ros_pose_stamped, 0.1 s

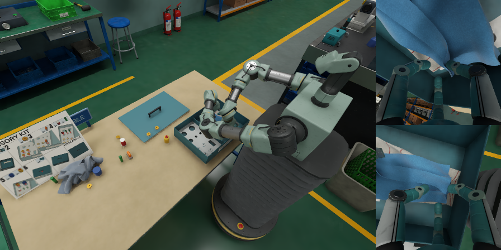R 365 -22 69, 0 -41 -91, -95 28 -12, 44, tips 0 -30 147, 26 15 147, -26 15 147. L 533 -77 46, 0 -41 -91, 25 88 -40, 38, tips 0 27 146, 23 -13 146, -23 -13 146. Base. Camera 18 794 1062, 42 -48 -77, -70 -71 5
right_pose: {position: {x: 0.3646, y: -0.0220, z: 0.0686}, orientation: {x: 0.576, y: -0.791, z: 0.167, w: 0.123}}
right_gripper: {position: 0.0444}
right_thumb: {thumb_x: 0.0000, thumb_y: -0.0301, thumb_z: 0.1466}
right_index: {index_x: 0.0260, index_y: 0.0150, index_z: 0.1469}
right_middle: {middle_x: -0.0265, middle_y: 0.0150, middle_z: 0.1467}
left_pose: {position: {x: 0.5332, y: -0.0774, z: 0.0458}, orientation: {x: 0.122, y: 0.970, z: -0.209, w: 0.026}}
left_gripper: {position: 0.0377}
left_thumb: {thumb_x: 0.0000, thumb_y: 0.0271, thumb_z: 0.1463}
left_index: {index_x: 0.0230, index_y: -0.0134, index_z: 0.1463}
left_middle: {middle_x: -0.0233, middle_y: -0.0134, middle_z: 0.1463}
base: {forward: 0.0000, left: 0.0000, turn_left: 0.000}

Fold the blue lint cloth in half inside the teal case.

right_pose: {position: {x: 0.3647, y: -0.0219, z: 0.0687}, orientation: {x: 0.575, y: -0.791, z: 0.167, w: 0.123}}
right_gripper: {position: 0.0448}
right_thumb: {thumb_x: 0.0000, thumb_y: -0.0310, thumb_z: 0.1473}
right_index: {index_x: 0.0263, index_y: 0.0153, index_z: 0.1470}
right_middle: {middle_x: -0.0268, middle_y: 0.0151, middle_z: 0.1468}
left_pose: {position: {x: 0.5339, y: -0.0742, z: 0.0439}, orientation: {x: 0.122, y: 0.970, z: -0.209, w: 0.026}}
left_gripper: {position: 0.0301}
left_thumb: {thumb_x: 0.0000, thumb_y: 0.0231, thumb_z: 0.1463}
left_index: {index_x: 0.0191, index_y: -0.0114, index_z: 0.1463}
left_middle: {middle_x: -0.0193, middle_y: -0.0115, middle_z: 0.1463}
